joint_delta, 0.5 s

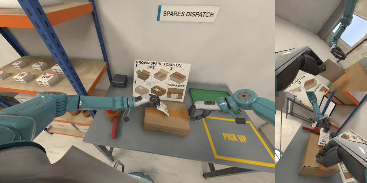R joints 76 39 -89 74 124 -58 -57, 481 -141 172, -22 14 -97, 19 98 10, 0, tips 15 41 123, 22 51 126, 4 49 124. L joints 49 45 -83 90 34 33 21, 479 54 199, 39 -77 -51, -25 45 -86, 0, tips 14 -41 124, 17 -50 125, 4 -52 124. Torso joints 381. Base. Head 22 46. Camera 120 30 658, 64 26 -72, 38 -93 0

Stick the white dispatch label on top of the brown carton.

R496490505483503484478500t501502499i500499500m501500500 L545436434441435554561500t501484494i503515494m500504498 B500500500 E499500
